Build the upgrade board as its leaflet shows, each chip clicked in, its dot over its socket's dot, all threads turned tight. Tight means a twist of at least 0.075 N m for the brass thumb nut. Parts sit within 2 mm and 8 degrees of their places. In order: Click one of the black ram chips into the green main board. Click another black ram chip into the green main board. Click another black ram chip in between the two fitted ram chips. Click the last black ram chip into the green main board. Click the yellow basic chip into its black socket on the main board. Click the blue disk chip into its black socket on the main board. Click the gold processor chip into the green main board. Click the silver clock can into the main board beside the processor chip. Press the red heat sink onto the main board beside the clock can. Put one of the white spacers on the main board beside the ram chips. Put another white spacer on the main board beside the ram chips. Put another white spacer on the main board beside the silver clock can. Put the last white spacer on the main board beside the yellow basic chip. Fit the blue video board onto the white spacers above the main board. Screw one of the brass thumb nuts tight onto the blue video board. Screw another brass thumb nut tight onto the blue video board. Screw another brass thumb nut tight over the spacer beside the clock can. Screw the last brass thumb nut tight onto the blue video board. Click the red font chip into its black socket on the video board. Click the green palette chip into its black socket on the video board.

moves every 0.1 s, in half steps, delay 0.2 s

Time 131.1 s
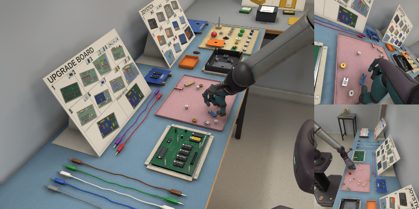C535 R547666482500600500452500588029t516517607i516577608m506544575r490540566l479539559e616548434

R502506498
R502512498
R502514498
R502514500
R502514500
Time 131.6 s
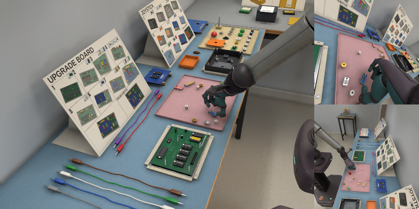C535 R547667482500600500452500588029t516517607i516577608m506544575r490540566l479539559e614548434

R502514500
R502514500e482504493
Re484504493
R502506500
